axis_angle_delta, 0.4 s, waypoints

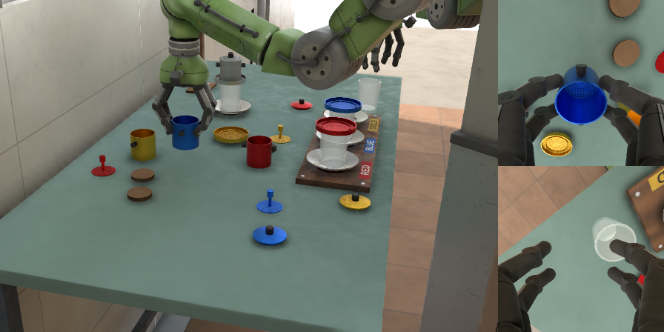R 448 -386 123, 0 0 -100, 0 100 0, 65, tips 19 -41 147, 18 41 147, -18 41 147, -18 -40 147. L 431 288 107, 1 0 -100, 77 64 1, 39, tips 18 27 146, 18 -28 146, -18 -28 146, -18 28 146. Base. Camera -510 994 557, 66 -62 -42, -68 -74 2

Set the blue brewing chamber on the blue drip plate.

right position: 0.0 0.0 0.0; rotation: 0.94 -0.34 -0.02 0.1; gripper: 6.6; thumb: 0.0 0.0 0.0; middle: 0.0 0.0 0.0; ring: 0.0 0.0 0.0
left position: -3.8 -14.3 3.3; rotation: -0.14 0.25 -0.96 2.5; gripper: 2.4; thumb: 0.0 -0.6 -0.1; index: 0.0 0.9 -0.2; middle: 0.0 0.9 -0.2; ring: 0.0 -0.9 -0.2
base: 0.0 0.0 0.0
